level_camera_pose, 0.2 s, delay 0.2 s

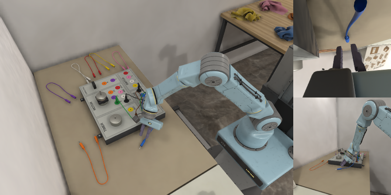R -33 876 554, -30 77 -57, 88 0 -47, 20. Base. Camera 918, -1 74 67, 100 2 0
R492719388470577443588500453020 B500500500

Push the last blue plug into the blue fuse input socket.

R491724385470577443588500453020
